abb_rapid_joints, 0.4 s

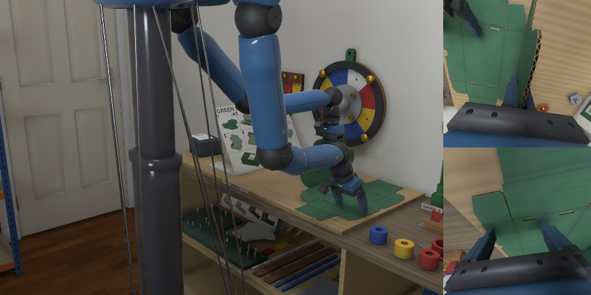R joints -12 5 78 -3 -60 6, 543 -121 37, 41 5 -91, -12 99 0, 94. L joints -16 33 63 0 -96 23, 604 69 155, 0 0 -100, -12 99 0, 6. Torso joints 783. Base. Camera -583 -1170 685, 48 83 -29, 86 -50 0
T_ROB_R: MoveAbsJ [-12.5,5.4,78.4,-2.6,-59.5,6.5], vmax, fine, tool0;
T_ROB_R: g_MoveTo 93.7;
T_ROB_L: MoveAbsJ [-15.7,32.8,62.9,-0.2,-95.7,22.6], vmax, fine, tool0;
T_ROB_L: g_MoveTo 6.4;
Set_torso [783.5];
Set_base [0.0,0.0,0.0];

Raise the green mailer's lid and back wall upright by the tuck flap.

T_ROB_R: MoveAbsJ [-12.3,6.1,75.4,-2.4,-57.8,5.8], vmax, fine, tool0;
T_ROB_R: g_MoveTo 94.0;
T_ROB_L: MoveAbsJ [-20.3,38.2,59.5,-0.1,-97.7,27.3], vmax, fine, tool0;
T_ROB_L: g_MoveTo 0.0;
Set_base [0.0,-0.2,0.0];
